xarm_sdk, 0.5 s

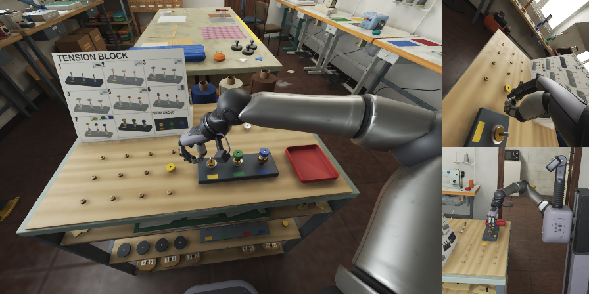R 431 25 109, 1 1 -100, 37 93 1, 11, tips 13 28 104, 20 51 105, 5 52 105, -8 36 47. Base. Head -7 47. Camera 130 -11 472, 68 -8 -73, -12 -99 0
arm.set_servo_cartesian([431.0, 25.4, 109.0, 179.2, 0.2, 158.1])
arm.set_gripper_position(113)
arm.move_thumb(12.7, 27.8, 103.8)
arm.move_index(19.7, 50.5, 105.2)
arm.move_middle(4.9, 51.8, 104.9)
arm.move_ring(-8.3, 35.7, 47.4)
base.move(0.0, 0.0, 0.0)
head.move(-6.8, 46.9)

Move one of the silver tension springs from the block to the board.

arm.set_servo_cartesian([393.5, 104.8, 53.3, 179.0, 0.2, 163.4])
arm.set_gripper_position(0)
arm.move_thumb(12.6, 36.3, 101.3)
arm.move_index(18.8, 45.0, 103.7)
arm.move_middle(5.5, 48.0, 103.8)
arm.move_ring(-8.3, 35.3, 47.8)
base.move(0.1, 0.0, 0.0)
